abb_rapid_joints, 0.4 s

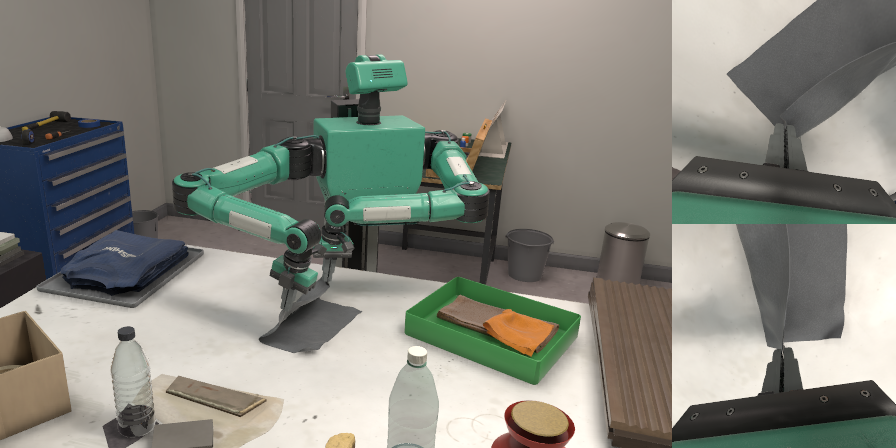R joints 85 57 -92 103 -94 98 -92, 542 -364 918, -17 -17 -97, 65 72 -24, 2. L joints 84 -8 -95 95 -93 80 -76, 377 -215 908, -10 -10 -99, 2 -100 10, 3. Torso joints 624. Base. Camera 1968 -614 1687, -90 24 -35, 25 97 2
T_ROB_R: MoveAbsJ [85.0,57.2,-92.4,102.8,-94.3,98.2,-92.1], vmax, fine, tool0;
T_ROB_R: g_MoveTo 2.0;
T_ROB_L: MoveAbsJ [83.7,-8.4,-94.6,94.7,-92.6,79.9,-76.2], vmax, fine, tool0;
T_ROB_L: g_MoveTo 2.6;
Set_torso [623.8];
Set_base [0.0,0.0,0.0];

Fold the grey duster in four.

T_ROB_R: MoveAbsJ [83.2,49.7,-94.7,96.3,-95.6,100.6,-91.0], vmax, fine, tool0;
T_ROB_R: g_MoveTo 4.0;
T_ROB_L: MoveAbsJ [80.8,-4.1,-95.5,95.7,-94.1,77.0,-64.8], vmax, fine, tool0;
T_ROB_L: g_MoveTo 1.9;
